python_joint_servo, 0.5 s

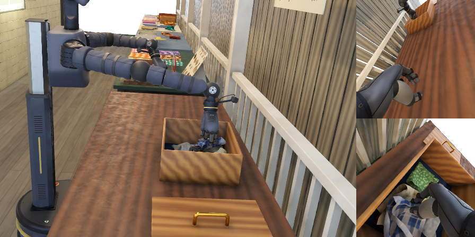R joints 86 32 -112 19 93 -78 88, 662 -516 73, 4 30 -95, -14 -94 -30, 0, tips 14 36 126, 26 48 125, 7 51 127, -10 43 56, -22 42 51. L joints 82 63 -83 100 105 -59 -33, 529 242 154, 0 0 -100, -44 90 0, 23, tips 15 -28 124, 24 -66 125, 6 -65 125, -10 -40 66, -22 -39 60. Torso joints 648. Base. Camera 192 -1923 686, 21 92 -33, 98 -19 8
right.servo_j([1.505, 0.551, -1.963, 0.333, 1.615, -1.358, 1.539])
right.gripper.move(0.000)
right.move_thumb(0.014, 0.036, 0.126)
right.move_index(0.026, 0.048, 0.125)
right.move_middle(0.007, 0.051, 0.127)
right.move_ring(-0.010, 0.043, 0.056)
right.move_little(-0.022, 0.042, 0.051)
left.servo_j([1.430, 1.101, -1.445, 1.744, 1.837, -1.022, -0.571])
left.gripper.move(0.023)
left.move_thumb(0.015, -0.028, 0.124)
left.move_index(0.024, -0.066, 0.125)
left.move_middle(0.006, -0.065, 0.125)
left.move_ring(-0.010, -0.040, 0.066)
left.move_little(-0.022, -0.039, 0.060)
torso.move(0.648)
base.move(0.000, 0.000, 0.000)

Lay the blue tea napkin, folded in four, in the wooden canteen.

right.servo_j([1.442, 0.481, -1.943, 0.126, 1.626, -1.336, 1.416])
right.move_thumb(0.018, 0.064, 0.116)
right.move_index(0.021, 0.037, 0.121)
right.move_middle(0.005, 0.038, 0.119)
left.servo_j([1.431, 1.100, -1.444, 1.743, 1.839, -1.024, -0.572])
left.move_thumb(0.015, -0.027, 0.124)
left.move_index(0.024, -0.067, 0.125)
left.move_little(-0.021, -0.039, 0.060)
